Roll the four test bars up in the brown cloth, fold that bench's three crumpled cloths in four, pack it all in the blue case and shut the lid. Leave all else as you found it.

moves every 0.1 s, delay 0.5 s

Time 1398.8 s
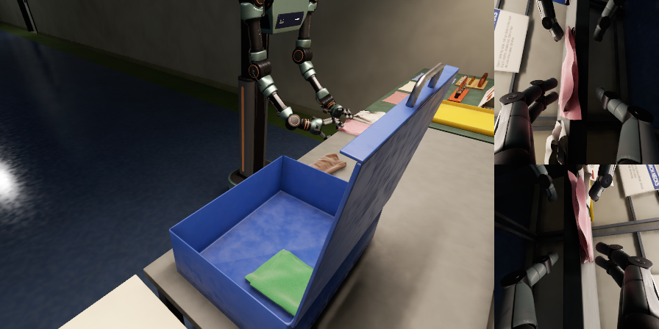C533 R616663586598517495516402487056t500463646i512536647m488536647e516595622 L633663608524516404484598513055t500536645i512464646m488464646e583595705

R499504501 L500504500
R499503501 L500503501
R498501502 L498501502
R496500504 L497499502
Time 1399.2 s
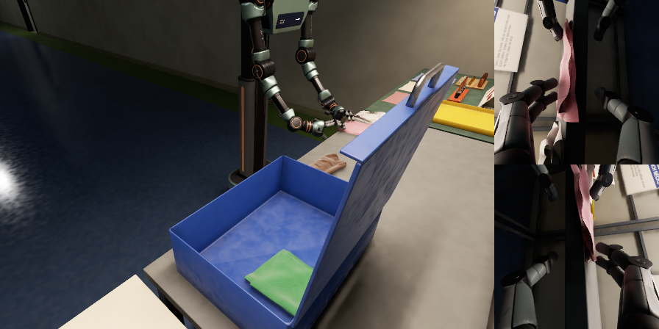C533 R617665584598517495516402487056t500463646i512536647m488536647e520594619 L634665607524517404484598513055t500536645i512464646m488464646e587595702

R495499505 L497499503
R495499505 L497499503m500501500
R496498504 L497499503
R496499504
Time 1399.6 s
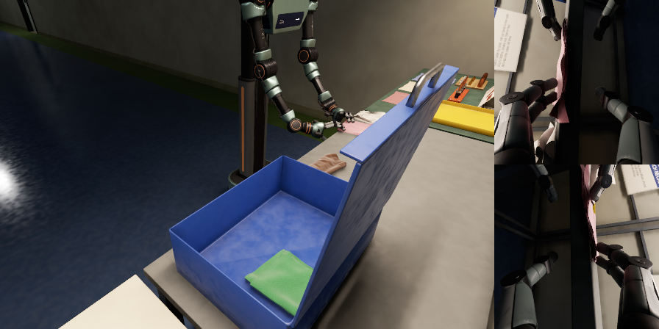C533 R617667584598517495516402487056t500463646i512536647m488536647e521593617 L634667607524517404484598513055t500536645i512464646m488463646e588595701

R496499504 L498499502
R496499504 L498499502
R495499504 L497499503
R495499504 L497499503
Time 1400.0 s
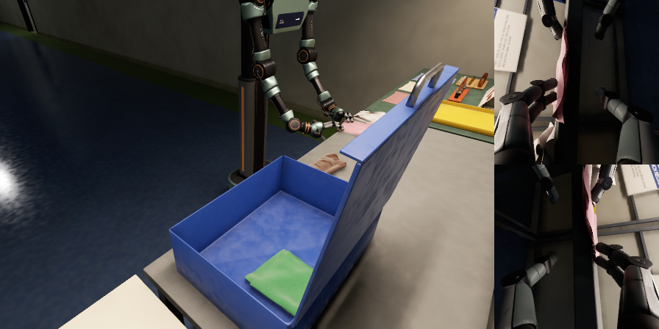C533 R615667586598517495516402487056t500463646i512536647m488536647e519594619 L633667608524517404484598513055t500536645i512464646m488463646e587595702

R497499503
hold
hold
hold
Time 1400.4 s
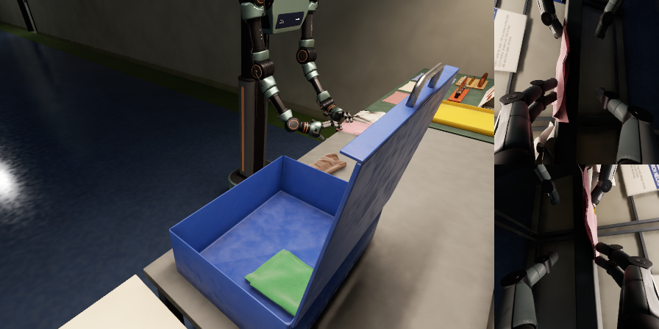C533 R614667587598517495516402487056t500463646i512536647m488536647e517595621 L632667609524517404484598513055t500536645i512464646m488463646e586595703

hold
R500497501
R502495501
R503495501
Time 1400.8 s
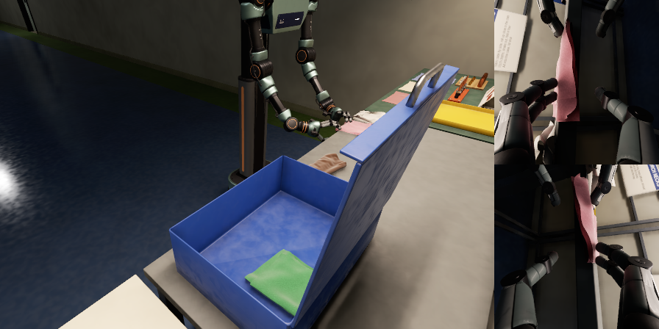C533 R613667588598517495516402487056t500463646i512536647m488536647e516595622 L632667609524517404484598513055t500536645i512464646m488463646e586595703

R504495500
R506496499
R508498498
R507499498 Lm500502500
R504500499
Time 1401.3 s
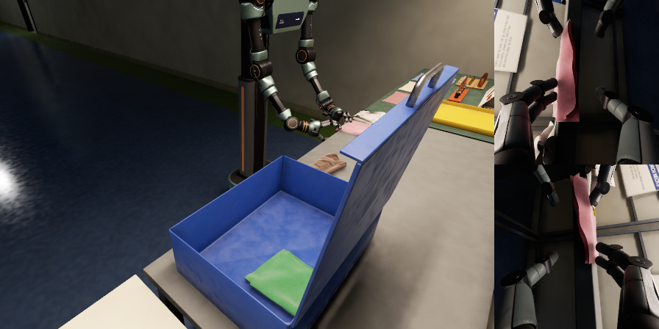C533 R614666588598517495516402487056t500463646i512536647m488536647e516595623 L632667609524517404484598513055t500536645i512464646m488463646e586595703

R502502499 Lm500502501
R501503500
R500503500
R499503501
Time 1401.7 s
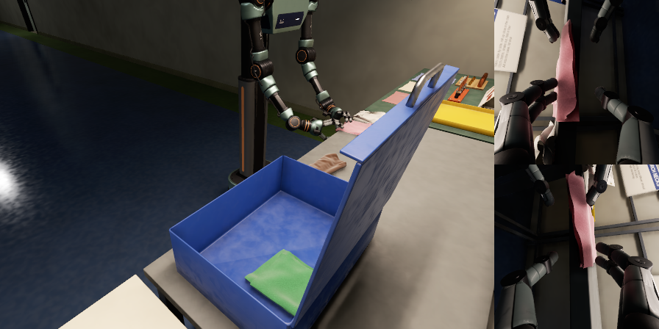C533 R616665587598517495516402487056t500463646i512536647m488536647e518595622 L632667609524517404484598513055t500536645i512464646m488463646e586595703

R498501502
R497500503
R496499504 Lm500502499
R496499504
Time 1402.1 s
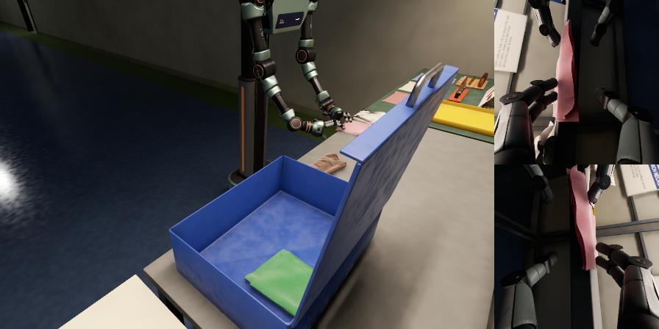C533 R617666587598517495516402487056t500463646i512536647m488536647e520594619 L632667609524517404484598513055t500536645i512464646m488464647e586595703

R496499504
R496499503
R496499504m500499500
R496499504
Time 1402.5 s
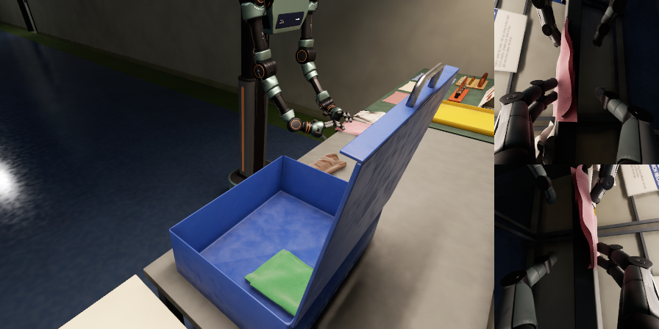C533 R617667588598517495516402487056t500463646i512536647m488537647e520594620 L632667609524517404484598513055t500536645i512464646m488464647e586595703

hold
hold
hold
hold
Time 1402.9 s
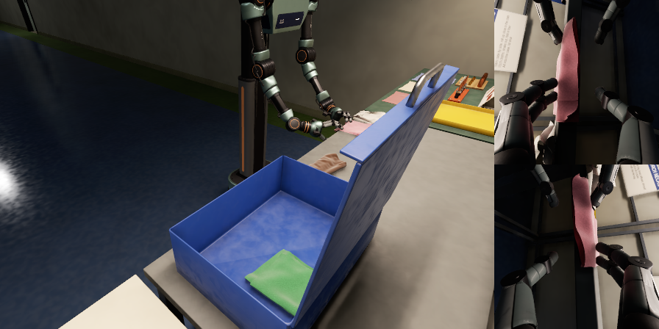C533 R615667589598517495516402487057t500463646i512536647m488537647e518595622 L632667609524517404484598513055t500536645i512464646m488464647e586595703

hold
Lm500501500
hold
L500499500
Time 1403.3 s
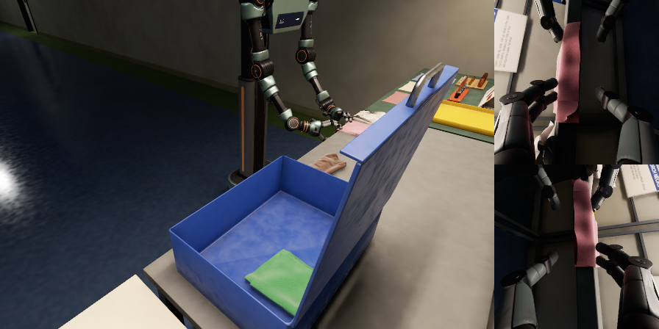C533 R615667590598517495516402487056t500463646i512536647m488536647e517595622 L632667609524517404484598513055t500536645i512464646m488464647e586595703

R501500499 L501499499
R502500498 L501499499
R502499498 L501499499
R501499498 L502499498
R501499498 L502499498
R502499498 L502499499
R502499499 L501499499
R502499499m500499499 L501499499
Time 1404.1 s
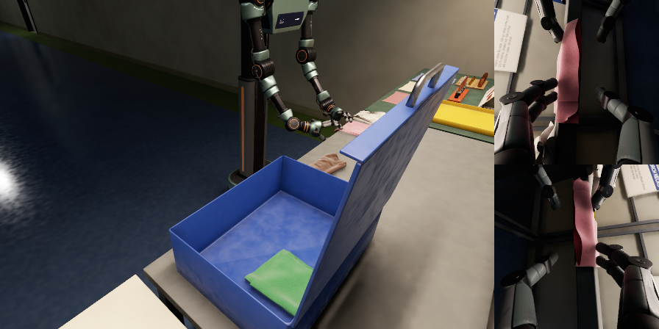C533 R615667589598517495516402487056t500463646i512536647m488536647e519594621 L632667609524517404484598513055t500536645i512464646m488464647e586595703

hold
hold
hold
hold
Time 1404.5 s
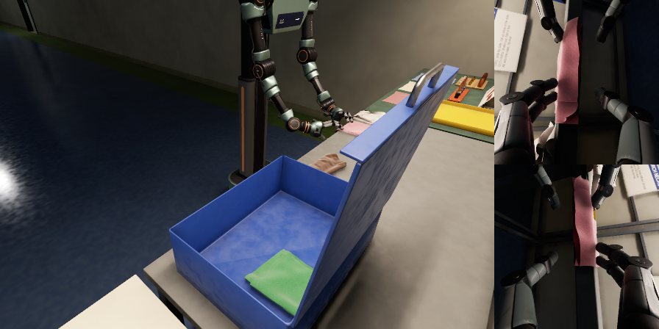C533 R616667588598517495516402487056t500463646i512536647m488536647e520594620 L633667608524517404484598513055t500536645i512464646m488464647e588595702

Rm500499500
hold
hold
R499496501 L499497501
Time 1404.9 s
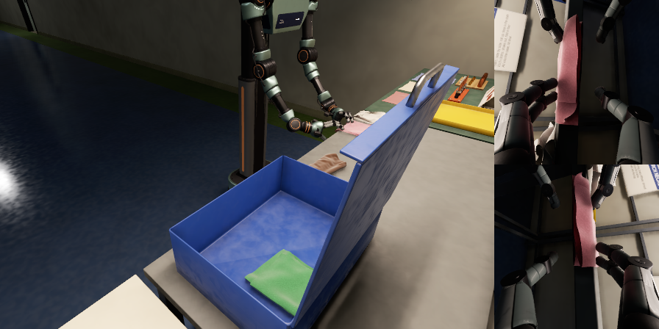C533 R617667588598517495516402487056t500463646i512536647m488536646e520594620 L634667608524517404484598513055t500536645i512464646m488464647e588595701

R499494500m500499501 L499494501
R499492500 L500492500
R500491500 L500492500m500499500
R500491501 L500492499
R500491500 L500493499
R499492501m500501500 L501492499
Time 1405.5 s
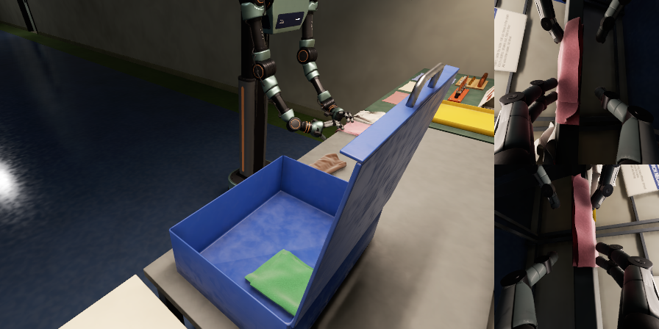C533 R617666588598517495516402486056t500463646i512536647m488536646e519594621 L633666608524517404484598513055t500536645i512464646m488465647e586595703

R499493501 L500493501
R499493502 L499494502
R498494502 L498494502
R498494502 L498493502
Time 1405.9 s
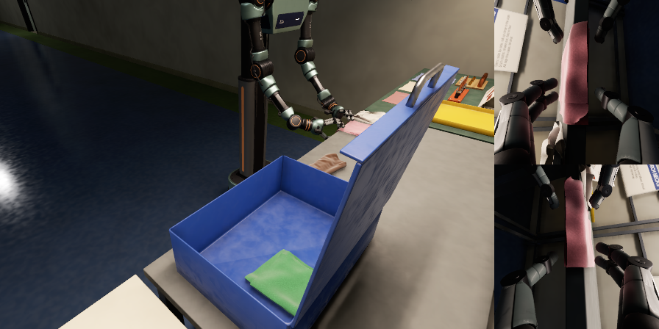C533 R617663588598517495516402487056t500463646i512536647m488535647e516595624 L634663607524517404484598513055t500536645i512464646m488464647e584595704

R498494502 L498494502
R498494502 L498494502
R498493501 L498493501
R499493501 L498493501
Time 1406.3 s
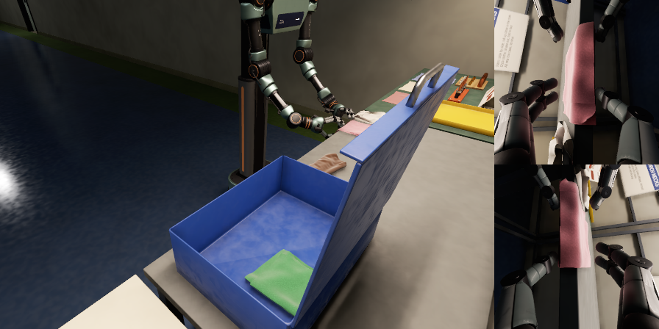C533 R616660588598517495516402487056t500463646i512536647m488536647e513596627 L634661608524517404484598513055t500536645i512464646m488464647e582595706

R499493501 L499493501
R499493501 L499493501
R499493501 L499493501
R499493501 L499492502
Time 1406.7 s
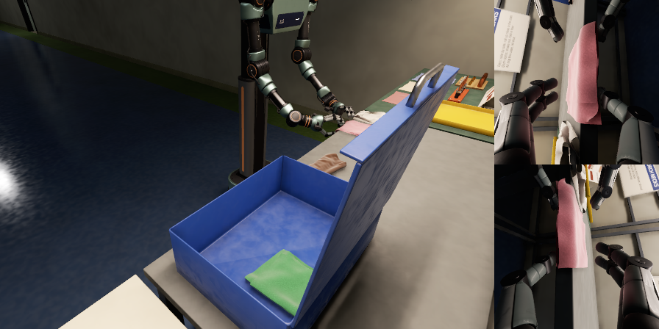C533 R616658588598517495516402487056t500463646i512536647m488536647e511596629 L633658608524517404484598513055t500536645i512464646m488464647e579596708

R499492501 L499492501
R499493501 L499493500
R500493500 L500494500
R500493500 L500494500
